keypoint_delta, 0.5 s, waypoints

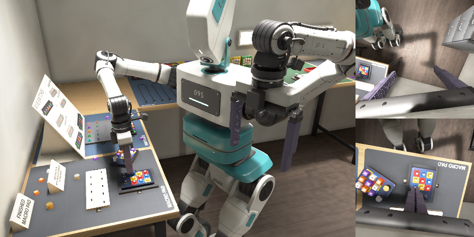R -187 650 917, 8 100 -4, 27 -6 -96, 3. L 182 366 580, 0 100 0, 65 0 -76, 128. Base. Camera 1492, 0 43 90, 100 1 0

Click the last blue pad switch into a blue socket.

R496506501500501496497501505 L500500500 B500500500
